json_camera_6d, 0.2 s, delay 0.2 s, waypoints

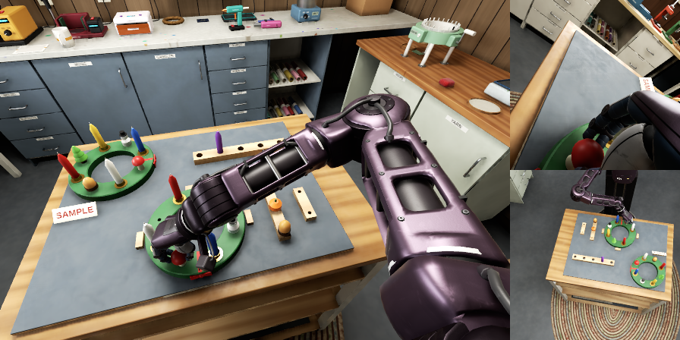R -154 173 484, 0 69 72, -100 -4 5, 25, tips 13 20 104, 20 57 105, 5 58 105, -9 36 47, -19 35 43. Base. Head -20 46. Camera 1401, 0 -69 -72
{"arm": {"position": [-0.154, 0.173, 0.484], "rotation": [-0.063, 0.723, -0.688, -0.998, -0.043, 0.045], "gripper": 0.025, "thumb": [0.013, 0.020, 0.104], "index": [0.020, 0.057, 0.105], "middle": [0.005, 0.058, 0.105], "ring": [-0.009, 0.036, 0.047], "little": [-0.019, 0.035, 0.043]}, "base": [0.000, 0.000, 0.000], "head": [-0.341, 0.803]}

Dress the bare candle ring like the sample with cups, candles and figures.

{"arm": {"position": [-0.154, 0.172, 0.483], "rotation": [-0.062, 0.721, -0.691, -0.998, -0.041, 0.047], "gripper": 0.010, "thumb": [0.015, 0.044, 0.096], "index": [0.018, 0.045, 0.102], "middle": [0.004, 0.046, 0.101], "ring": [-0.008, 0.035, 0.047], "little": [-0.018, 0.035, 0.043]}, "base": [0.000, 0.000, 0.000], "head": [-0.340, 0.803]}
